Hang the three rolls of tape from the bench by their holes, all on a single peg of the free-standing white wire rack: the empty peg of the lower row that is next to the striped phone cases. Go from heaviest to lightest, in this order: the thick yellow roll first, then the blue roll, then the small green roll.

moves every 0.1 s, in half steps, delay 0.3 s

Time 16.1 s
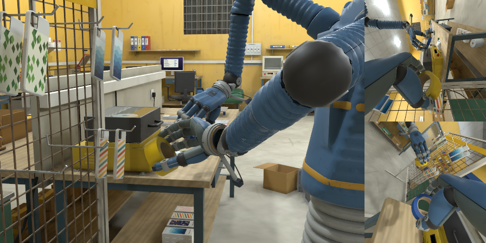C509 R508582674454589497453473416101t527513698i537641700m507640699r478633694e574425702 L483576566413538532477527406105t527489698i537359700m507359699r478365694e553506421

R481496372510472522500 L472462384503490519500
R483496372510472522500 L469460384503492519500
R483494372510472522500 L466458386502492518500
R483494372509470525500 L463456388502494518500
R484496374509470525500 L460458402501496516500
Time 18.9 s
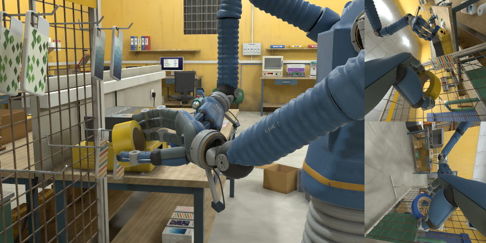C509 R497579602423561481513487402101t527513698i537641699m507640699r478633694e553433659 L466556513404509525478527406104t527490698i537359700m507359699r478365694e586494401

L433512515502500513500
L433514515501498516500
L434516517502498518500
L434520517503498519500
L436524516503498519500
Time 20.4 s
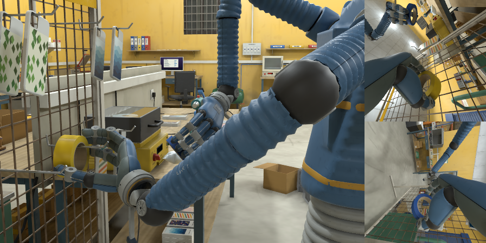C509 R497579602423561482513487402101t527513698i537641699m507640699r478633694e553432659 L425567521405483527470525408105t527490698i537359700m507359699r478365694e550514426

hold
Lt501473499i499516500m501509500
Lt500491500i499506500m500503500
Lt500501500i500499500m500499500r500499500
Lt500502500i500498500m500498500r500497500
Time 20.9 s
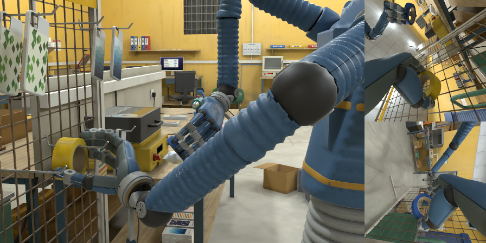C509 R497579602423561481513487402101t527513698i537641699m507640699r478633694e553433659 L425569521405483526471525408105t527490698i537359700m507359699r478365694e550514427

Lt500503500i500497500m500497500r500496500
Lt500503500i500496500m500496500r500495500
Lt500510500i500491500m500492500r500486500
Lt500508500i500495500m500494500r500488500
Lm500497500
hold
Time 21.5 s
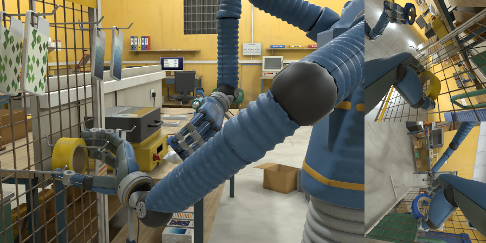C509 R497579602423561481513487402101t527513698i537641699m507640699r478633694e553433659 L425569521405484526471525408115t527494698i537354700m507354700r478360694e550514427

Lt500499500
Lt500499500
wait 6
L506496501t500504500i500496500m500496500r500496500
L516496499
L531496496
L557494492499498496500
R503496501 L579492486498496489500
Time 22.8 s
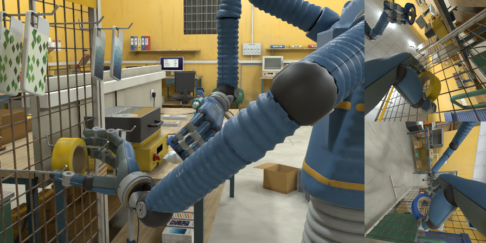C509 R497579602423561481513487402101t527513698i537641699m507640699r478633694e553433659 L425569521405484526471525408130t526503698i537347700m507347700r478347694e550514427

R499496491498500504500 L606490483496494483500
R494494476497502507500 L621490481496494479500e581460430
R485492452494504513500 L628490473497494478500e588460433
R476488430494504520500 L622490461498496482500e591460438
R470486407490508528500 L598492431500498488500e583462451
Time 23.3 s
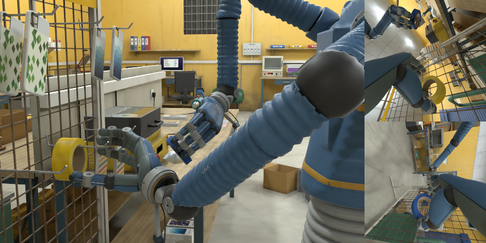C509 R496579601423561481514486402101t527513698i537641699m507640699r478633694e552433659 L440568518403491522477525406133t526505698i537346700m507346700r478345694e558510418

R467484390489510534500 L567496401502498496500e572464460
R468482378487514535500e466580441 L535496379503496501500e563470468
R467476373487516535500e468592461 L518496371503494501500
R469472372488520532500e469596485 L510494369502492499500
R472466373490522528500e471602485 L506492370500488500500
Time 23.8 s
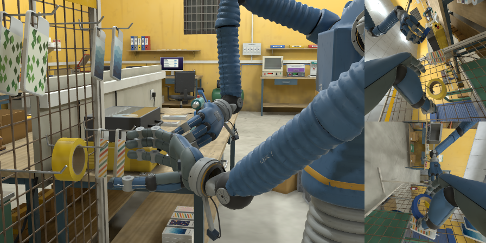C509 R489576583412545482511482402101t527513698i537641699m507640699r478633694e548441651 L462568504401503516485526405133t526505698i537346700m507346700r478345694e579500404

R472462373491522523500e476598485 L501490370500486500500
R471460371495520518500e481592479 L497492368499484498500
R466458372496518512500e487582473 L495492367499484496500
R465454373500516507500e490582471 L493492368499482496500
R458452374501514502500e494580468 L492490371499482496500
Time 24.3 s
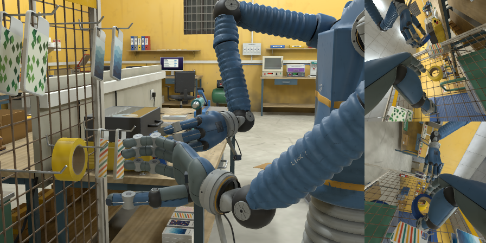C509 R481570555403525497497477403101t527513698i537641699m507640699r478633694e542461644 L464568475401504510492527404133t526505698i537346700m507346700r478345694e593493398

R454452379502514499500e497576466 L493490373498482497500
R448454388502510496500e501568461 L497492385498484497500
R443458401502506496500e502568463 L499492400498488497500e511494498
R435466430503502498500e504554469 L500492426499490498500
R429478461501498502500e503542479 L500492450497492499500
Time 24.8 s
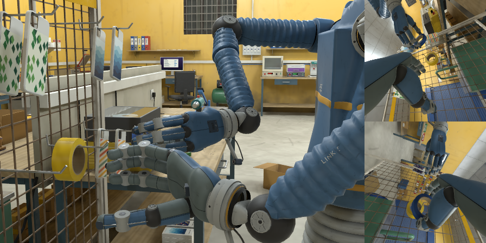C509 R471561528404522515481480404101t527513698i537641699m507640699r478633694e540478635 L462567445400508499504527404133t526505698i537346700m507346700r478345694e602489396

R429494489500496507500e502554499 L502494477
R432508509499494513500e501566509 L505496492
R434514517500494519500e503566505
R435520518503494522500e507560496
R439528516504494524500e510568486
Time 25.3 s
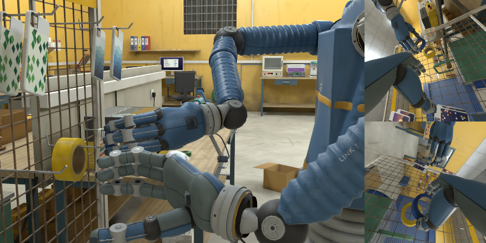C509 R456557516405522521475484404101t527513698i537641699m507640699r478633694e541488628 L461567431401510493509526404133t526505698i537346700m507346700r478345694e606486395

R442532514504496524500e516588487
R447534513504496521500e518586484
R452534515503498515500
R465530513502498511500
R478526510
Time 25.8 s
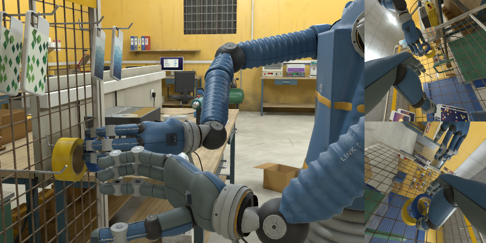C509 R441563519402505520480483404101t527513698i537641699m507640699r478633694e543506628 L462567431401510493510526404133t526505698i537346700m507346700r478345694e607486395

R492516505
hold
hold
hold
hold
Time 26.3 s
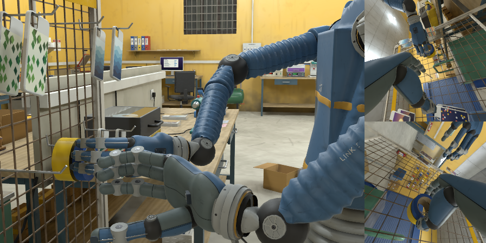C509 R435569520402500519481483403101t527513698i537641699m507640699r478633694e544512626 L462567431401510493510526404133t526505698i537346700m507346700r478345694e607486395

Rt501516499i499489500m500494500
Rt501500500i500499500m500499500
Rt500499500i500501500m500501500r500502500
Rt500498500i500503500m500503500r500503500
Rt500497500i500504500m500504500r500505500
Rt500491500i500507500m500508500r500512500
Rt500491500i500506500m500506500r500512500
Rt500495500i500501500m500502500
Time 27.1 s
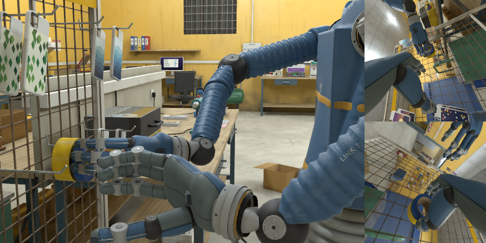C509 R435569520402501519481483403106t527510698i537643699m507642699r478635694e544512626 L462567431401509493510526404133t526505698i537346700m507346700r478345694e607486395

Rr500503500
hold
R510498501t500496500i500504500m500504500r500505500
R522498497i500504500e506518494
R543498493r500503500e507532507
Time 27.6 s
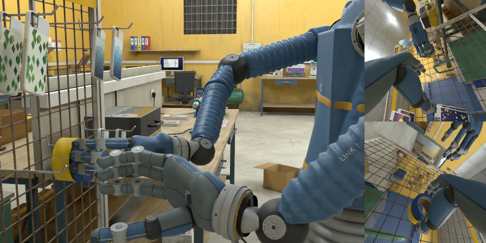C509 R435569520402501519481483403120t527502698i537648699m507648699r478648694e544512626 L462567431401509493510526404133t526505698i537346700m507346700r478345694e607486395

R567496489e508534512
R592496487497500499500e507526510
R611494487497500499500e504516502
R616504505493500497500t500509500i500490500m500491500r500492500e503520515
R607516540485502495500t500513500i500487500m500488500r500488500e504532538
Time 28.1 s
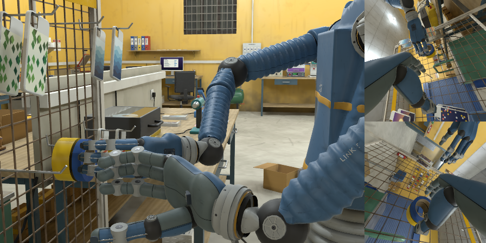C509 R445569518402502518482483403128t527498698i537652699m507652699r478653694e544515630 L462567431401509493510526404133t526505698i537346700m507346700r478345694e607486395

R594526577477506491500t500513500i500487500m500488500r500488500e506544561
R582528599473510491500t500512500i500487500m500488500r500488500e509546573
R572526610472514490500t500510500i500494500m500490500r500490500e513548575
R566526612472516490500t500503500i500495500m500495500r500495500e517548570
R563522614473520489500t500503500m500497500r500497500e522548570
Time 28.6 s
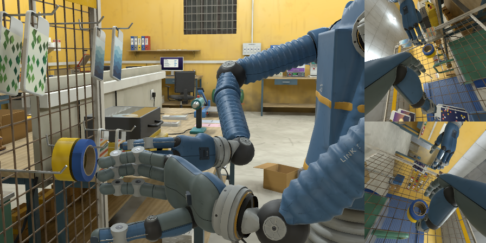C509 R466573525402509517481474405101t527511698i537637699m507639699r478640694e544519639 L462567431401509493509526404133t526505698i537346700m507346700r478345694e606487395

R561520615475522490500i500497500m500499500e525548567
R556518619475524490500t500510500i500494500m500497500e528546568
R554518620475526490500t500502500i500498500m500499500e529546567
R551514622476526489500t500499500i500502500e532542567
R550514625475528488500i500503500e535540568
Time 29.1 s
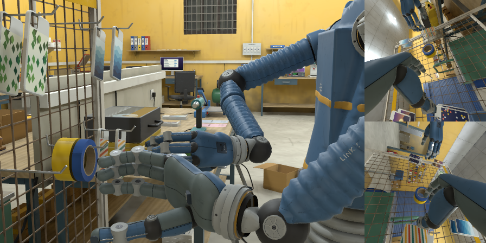C509 R481579550406523524468457416084t527519698i537629700m507631700r478631694e548527659 L462567431401509493509526404133t526505698i537346700m507346700r478345694e606486395

R546512625476528489500e538536569
R544512626476530489500e539534567
R543512627478530488500e541532566
R541510628478532488500e544528567
R537508629478532488500e547524568
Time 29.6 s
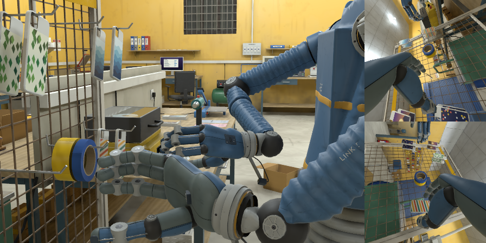C509 R492583577414538533450446432083t527520698i537629700m507630700r478631694e555535678 L462567431401509493509526404133t526505698i537346700m507346700r478345694e606487395

R535508630476532489500e548518569
R533508631478532488500e550516570
R533508631478532488500e553512570
R532506632478534488500e555508569
R527506633477534491500e558502570
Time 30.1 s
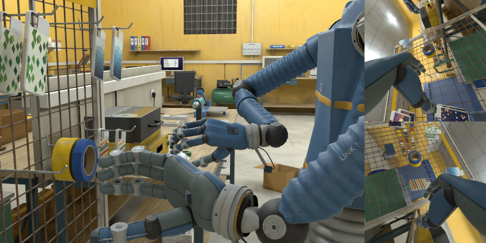C509 R501587605426554541432441456083t527520698i537629700m507630700r478631694e566540696 L462567431401509493509526404133t526505698i537346700m507346700r478345694e606487395

R525506634479536490500e558498570
R524506635479534490500e562494569
R522504636479534490500e563486571
R520504637477536491500e566482572
R518502637477536491500e565476567
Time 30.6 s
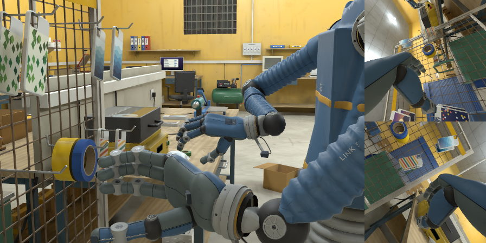C509 R508589633442568545420443484083t527520698i537629700m507630700r478631694e579540714 L462567431401509493509526404133t526505698i537346700m507346700r478345694e606487395

R515502636477536491500e566472564
R513504637479536490500e567468562
R512504638477536491500e567464559
R509504638477536491500e567462554
R505504640478536493500e564458551
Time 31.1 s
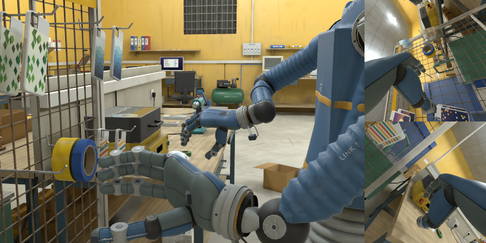C509 R513591663461581543415450515083t527520698i537629700m507630700r478631694e595535732 L462567431401509493509526404133t526505698i537346700m507346700r478345694e606487395

R503504639478536493500e560456544
R498504640477538494500e557456539
R495504639477538494500e552458535
R491504640477538494500e546460530
R488506639478536495500e540464524
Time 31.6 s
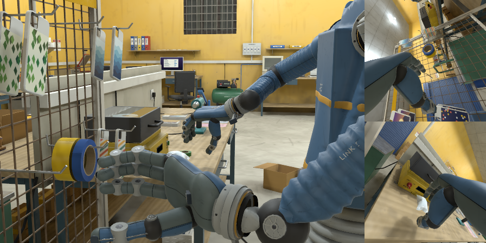C509 R515594693479591535419463546083t527520698i537629700m507630700r478631694e612525745 L462567431401509493510526404133t526505698i537346700m507346700r478345694e606487395

R484508640478538495500e532468520
R479512640479538497500e520474513
R474514639477538498500e510480508
R465518633478536500500e498494501
R458524630480536499500
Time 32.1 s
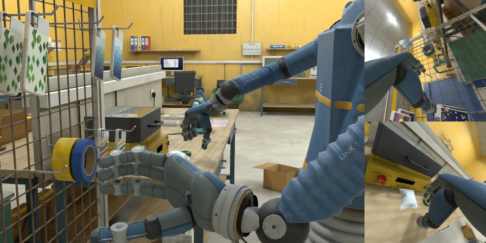C509 R513597722494598521435480573083t527520698i537629700m507630700r478631694e623516752 L462567431401509493510526404133t526505698i537346700m507346700r478345694e606487395

R454530616483532499500
R453536596487526502500
R460540567492518503500
R473538539498512504500 L503496501
R486528519
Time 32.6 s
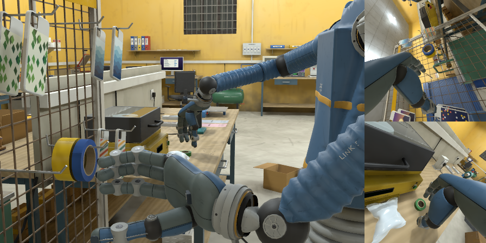C509 R504603749502600502457499590083t527520698i537629700m507630700r478631694e622513753 L462567431401510493510526404133t526505698i537346700m507346700r478345694e606487395

hold
hold
hold
hold
hold
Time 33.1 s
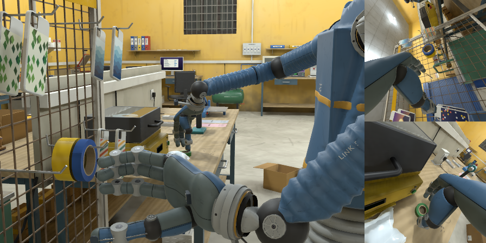C509 R499609756501600498464502593083t527520698i537629700m507630700r478631694e617515750 L462567431401510493510526404133t526505698i537346700m507346700r478345694e606487395

hold
hold
R502500499
hold
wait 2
R503506501t500503500i500496500m500496500r500496500
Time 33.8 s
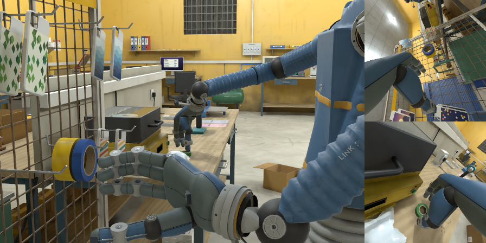C509 R499609756500600500464500593083t527520698i537629700m507630700r478631694e617516750 L462567431401509493510526404133t526505698i537346700m507346700r478345694e606487395

R504514502t500507500m500498500e493516493
R507526503t500503500i500497500m500497500
R508534502t500508500i500496500m500497500
R508532502501502502500t500499500i500499500m500499500
R507526500i500501500
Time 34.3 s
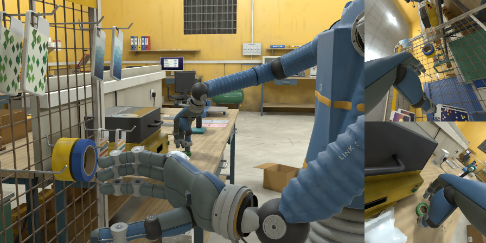C509 R499611756500600500464500593076t527525698i537626700m507627700r478627694e617516750 L462567431401510493510526404133t526505698i537346700m507346700r478345694e606487395

R506514501
Ri500501500
Rt500499500
Rt500504500i500496500m500496500r500496500
Rt500512500i500488500m500488500r500488500
